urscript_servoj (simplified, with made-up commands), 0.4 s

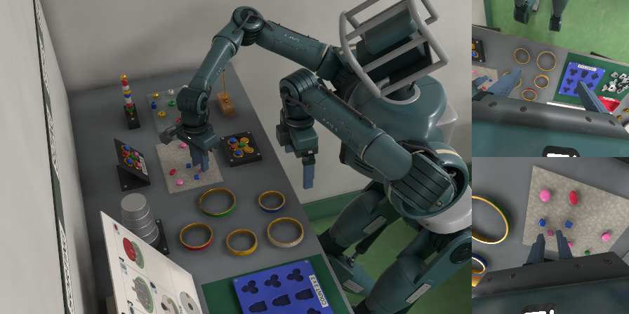R joints 118 31 -115 89 -66 81 22, 497 -150 31, 0 0 -100, 49 -87 0, 23. L joints 149 37 -107 106 139 -98 65, 324 138 230, 0 0 -100, 0 100 0, 110. Torso joints 265. Base. Camera 675 1144 1227, -15 -72 -67, -96 26 -6
right: servoj([2.0541, 0.5346, -2.0144, 1.5605, -1.1487, 1.4079, 0.3863])
right: rq_move(201)
left: servoj([2.5970, 0.6447, -1.8623, 1.8414, 2.4333, -1.7185, 1.1395])
left: rq_move(0)
set_torso([0.265])
set_base([0.000, 0.000, 0.0000])

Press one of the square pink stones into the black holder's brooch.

right: servoj([2.0243, 0.5410, -2.0019, 1.5695, -1.1781, 1.4003, 0.1790])
left: servoj([2.5979, 0.6446, -1.8618, 1.8404, 2.4340, -1.7197, 1.1392])
